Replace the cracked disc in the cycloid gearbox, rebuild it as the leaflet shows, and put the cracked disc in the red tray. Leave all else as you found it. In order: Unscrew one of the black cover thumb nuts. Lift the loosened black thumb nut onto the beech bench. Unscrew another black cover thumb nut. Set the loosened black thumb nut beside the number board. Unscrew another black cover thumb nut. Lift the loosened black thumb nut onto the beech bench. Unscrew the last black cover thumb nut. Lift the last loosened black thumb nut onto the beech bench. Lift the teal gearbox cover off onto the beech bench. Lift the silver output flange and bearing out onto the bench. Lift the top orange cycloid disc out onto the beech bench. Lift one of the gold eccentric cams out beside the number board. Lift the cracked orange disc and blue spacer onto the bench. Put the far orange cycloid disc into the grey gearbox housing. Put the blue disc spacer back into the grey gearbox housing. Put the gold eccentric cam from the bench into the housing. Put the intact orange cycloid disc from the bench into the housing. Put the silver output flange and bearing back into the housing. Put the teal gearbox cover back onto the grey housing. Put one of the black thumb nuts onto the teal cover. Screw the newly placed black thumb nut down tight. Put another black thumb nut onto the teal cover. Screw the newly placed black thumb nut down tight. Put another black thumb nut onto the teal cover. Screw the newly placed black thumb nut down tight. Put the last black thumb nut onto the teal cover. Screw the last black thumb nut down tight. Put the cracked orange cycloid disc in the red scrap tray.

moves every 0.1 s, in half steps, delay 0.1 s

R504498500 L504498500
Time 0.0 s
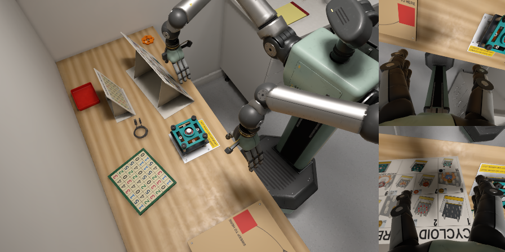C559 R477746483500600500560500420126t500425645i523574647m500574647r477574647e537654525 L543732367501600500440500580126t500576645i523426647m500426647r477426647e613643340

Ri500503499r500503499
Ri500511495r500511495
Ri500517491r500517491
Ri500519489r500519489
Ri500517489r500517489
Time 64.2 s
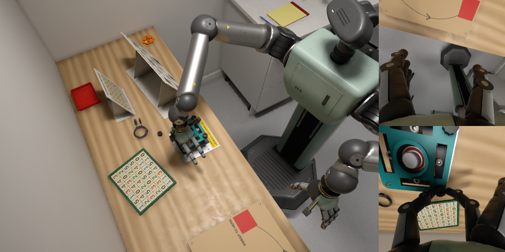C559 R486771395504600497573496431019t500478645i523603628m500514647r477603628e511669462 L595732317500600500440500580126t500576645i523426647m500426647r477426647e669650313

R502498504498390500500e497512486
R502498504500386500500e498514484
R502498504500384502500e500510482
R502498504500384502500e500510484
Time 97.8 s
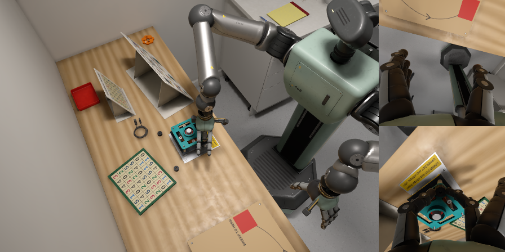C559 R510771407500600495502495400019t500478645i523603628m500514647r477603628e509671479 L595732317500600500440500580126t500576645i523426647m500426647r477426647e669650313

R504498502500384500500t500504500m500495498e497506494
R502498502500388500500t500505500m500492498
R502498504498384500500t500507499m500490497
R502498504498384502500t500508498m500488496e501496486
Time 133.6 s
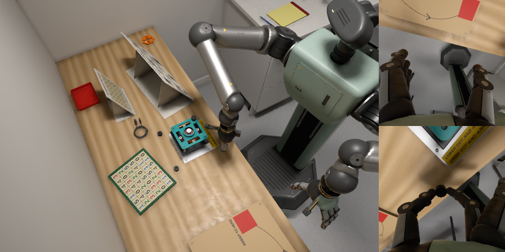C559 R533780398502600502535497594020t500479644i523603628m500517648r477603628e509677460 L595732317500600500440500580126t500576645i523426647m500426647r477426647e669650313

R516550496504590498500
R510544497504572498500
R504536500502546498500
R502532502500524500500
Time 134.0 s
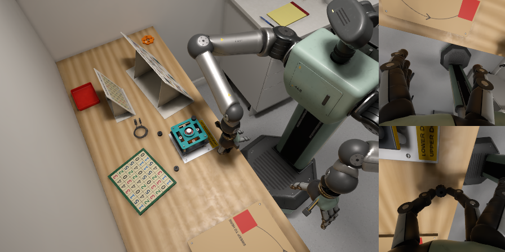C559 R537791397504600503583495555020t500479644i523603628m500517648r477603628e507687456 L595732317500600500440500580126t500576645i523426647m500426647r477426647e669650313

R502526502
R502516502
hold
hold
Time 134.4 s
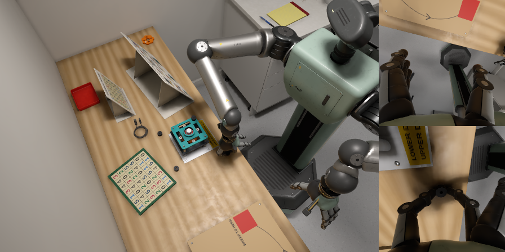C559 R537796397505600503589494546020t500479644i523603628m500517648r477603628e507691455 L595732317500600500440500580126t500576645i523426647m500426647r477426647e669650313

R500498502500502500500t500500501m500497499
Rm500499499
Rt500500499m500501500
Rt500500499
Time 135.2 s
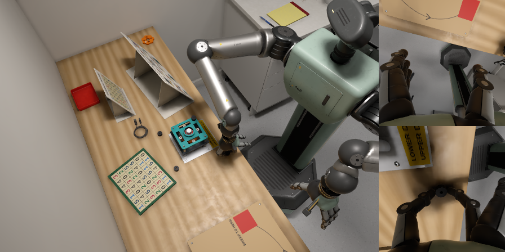C559 R537796397505600503589494545023t500477644i523603628m500518648r477603628e507691455 L595732317500600500440500580126t500576645i523426647m500426647r477426647e669650313

R497434506500546504500t500492501m500509499e502464518
R493424509502578504500t500494501m500506499e508440521
R489418515502592502500t500497500m500503499e509438529
R482422520502594502500t500500501e513436535
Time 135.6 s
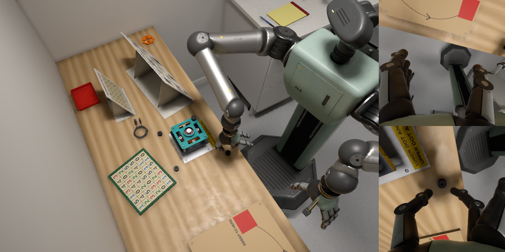C559 R536783398503600502599497514038t500471645i523603628m500526647r477603628e507682459 L595732317500600500440500580126t500576645i523426647m500426647r477426647e669650313

R471426527502598502500t500502500e512444545
R465432535502596502500e515446552
R456438540502598502500e512458559
R450450545502596504500e512466561
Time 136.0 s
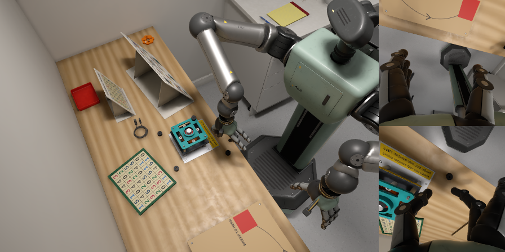C559 R530767403502600500584499446038t500471645i523603628m500526647r477603628e510670469 L595732317500600500440500580126t500576645i523426647m500426647r477426647e669650313

R445460551500596504500e512474563
R443468553498596502500e510488565
R439480555498598502500
R436490556498598502500e507508557
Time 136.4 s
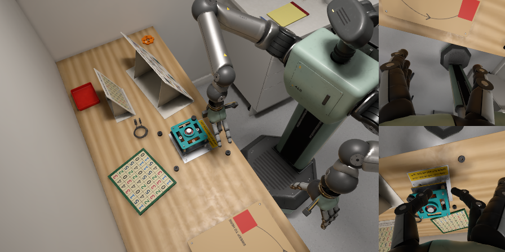C559 R518758413499600499528499404037t500472645i523603628m500526647r477603628e512664484 L595732317500600500440500580126t500576645i523426647m500426647r477426647e669649313

R436500556498596502500e509504553
R439508554498596502500e505514549
R445524551496596502500e498530542
R452536544496590502500e495536536
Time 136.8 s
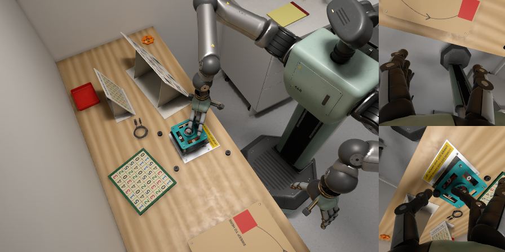C559 R505758425497600498457497410037t500472645i523603628m500526647r477603628e514667497 L595732317500600500440500580126t500576645i523426647m500426647r477426647e669650313

R469542529498568500500e492532517
R485540515498546500500e492526503
R498524504498524502500
hold
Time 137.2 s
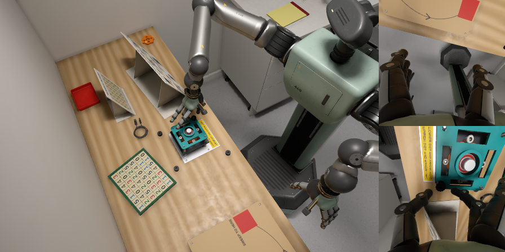C559 R497767431497600498417496444037t500472645i523603628m500526647r477603628e513674502 L595732317500600500440500580126t500576645i523426647m500426647r477426647e669650313

R504498500
hold
R502500500
R502512500
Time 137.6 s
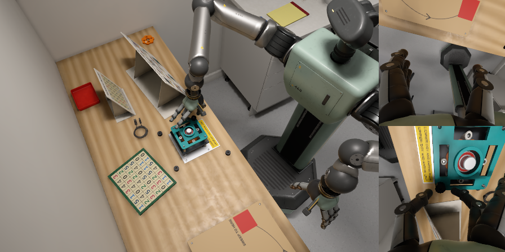C559 R497768431495600497415495447037t500472645i523603628m500526647r477603628e512674503 L595732317500600500440500580126t500576645i523426647m500426647r477426647e669650313

R502520500
R502514500
R502504500
hold
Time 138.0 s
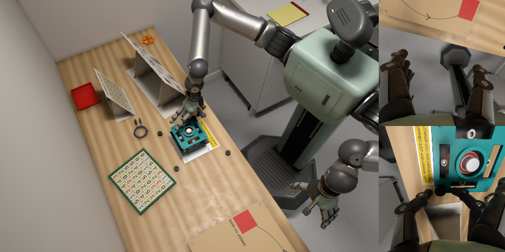C559 R497771431496600497415495447037t500472645i523603628m500526647r477603628e512676502 L595732317500600500440500580126t500576645i523426647m500426647r477426647e669650313

hold
Rt500507500m500488500
hold
Rm500488500
R502498502502500500500
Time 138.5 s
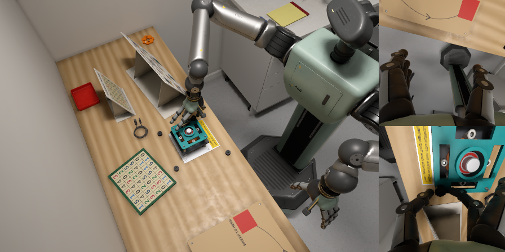C559 R497771431495600497415495447026t500475645i523603628m500519647r477603628e512676502 L595732317500600500440500580126t500576645i523426647m500426647r477426647e669650313

Rt500505500m500495500
R502500500500500500500t500507499m500492498
Rt500509499m500490497
Rt500510498m500488495
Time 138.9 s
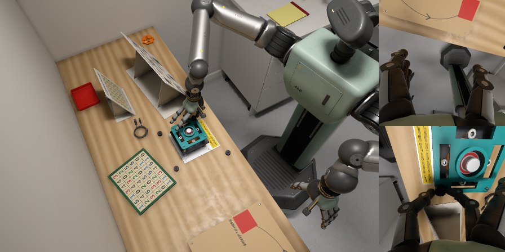C559 R497771431495600498415495447021t500477646i523603628m500516648r477603628e512676502 L595732317500600500440500580126t500576645i523426647m500426647r477426647e669650313

Rt500511497m500486494
Rt500511496m500484493
hold
hold
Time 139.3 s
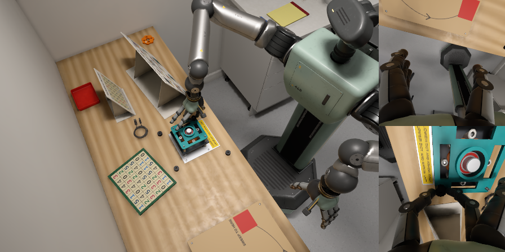C559 R497771431496600498415495447019t500478646i523603628m500515647r477603628e512676502 L595732317500600500440500580126t500576645i523426647m500426647r477426647e669650313

R502498500500452500500
R504498500500404500500e504492502
R504498500500386500500
R504498500500386500500
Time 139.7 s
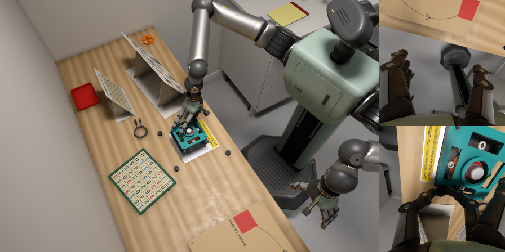C559 R497771431497600496438495421019t500478645i523603628m500515647r477603628e512675502 L595732317500600500440500580126t500576645i523426647m500426647r477426647e669650313

R504498500500384500500
R504498500500386500500
R504498500500384500500
R506498503498386500500
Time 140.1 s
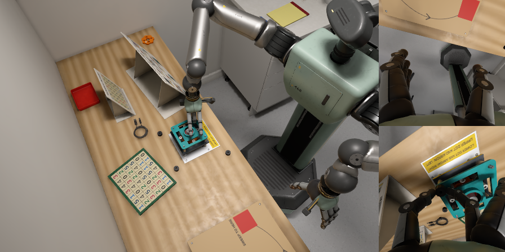C559 R498771431501600496519496402019t500478645i523603628m500515647r477603628e512675502 L595732317500600500440500580126t500576645i523426647m500426647r477426647e669650313

R506498503498384500500
R506498503500388500500
R504498502500386500500
R504498502500384500500
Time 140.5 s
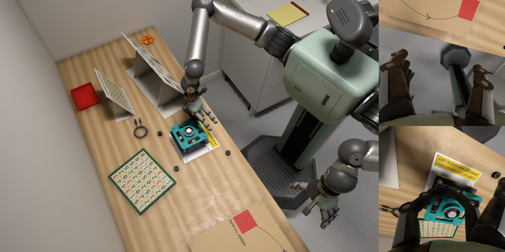C559 R498771431505600498586495449019t500478645i523603628m500515647r477603628e512673501 L595732317500600500440500580126t500576645i523426647m500426647r477426647e669650313

R504498502500386502500
R504498502500384500500
R504498502500384500500
R504498502500386500500
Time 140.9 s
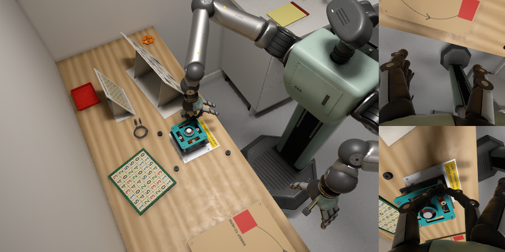C559 R498771432505600502594495533019t500478645i523603628m500515647r477603628e512671497 L595732317500600500440500580126t500576645i523426647m500426647r477426647e669650313

R504498502500386500500e495504489
R502498502500384500500
R502498502500386500500
R502498502500386502500e505484490
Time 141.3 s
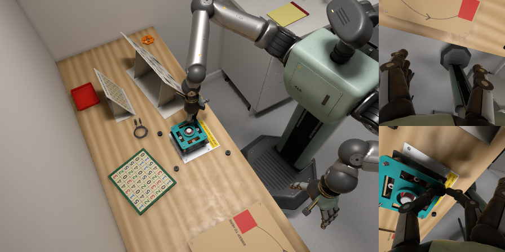C559 R498771432502600505537494593019t500478645i523603628m500515647r477603628e512671495 L595732317500600500440500580126t500576645i523426647m500426647r477426647e669650313

R502498502500386500500e500498500
R502498502500386500500
R502498500500384500500
R502498500500386500500
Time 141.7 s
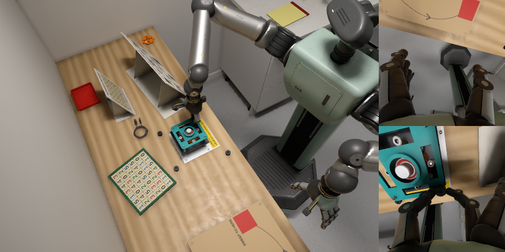C559 R497771432498600505454494589019t500478645i523603628m500515647r477603628e512670495 L595732317500600500440500580126t500576645i523426647m500426647r477426647e669649313

R502498500500384500500e499512512
R502498500498392500500
R502498502498432500500
R502498502500476500500
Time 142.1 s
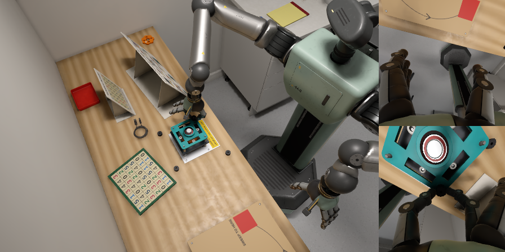C559 R497771432495600502403495525019t500479645i523603628m500516647r477603628e512671498 L595732317500600500440500580126t500576645i523426647m500426647r477426647e669650313

hold
hold
Rt500500499m500498500
R502498502500508500500t500500499m500499500
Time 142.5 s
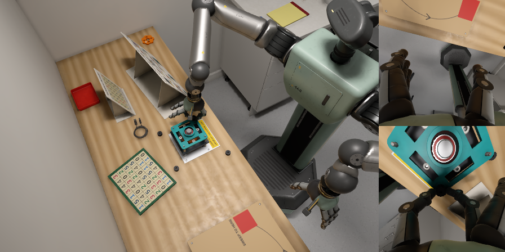C559 R497771432495600501401495515019t500479645i523603628m500516647r477603628e512671498 L595732317500600500440500580126t500576645i523426647m500426647r477426647e669650313

R502496502500548500500t500499500m500500499
R504496502500592500500m500500499
R504494502500614500500m500500499e495502487
R502494502500618500500t500499500m500501500
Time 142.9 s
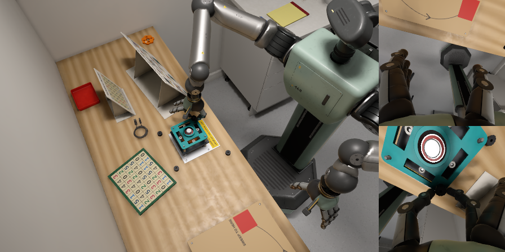C559 R497771432496600503412495547023t500477645i523603628m500517647r477603628e512672497 L595732317500600500440500580126t500576645i523426647m500426647r477426647e669650313

R502494502500616500500t500497500m500503500
R504496502500616500500t500493500m500508500
R504498500502618500500t500493500m500509500e495508493
R504498500502616500500t500496500m500506500
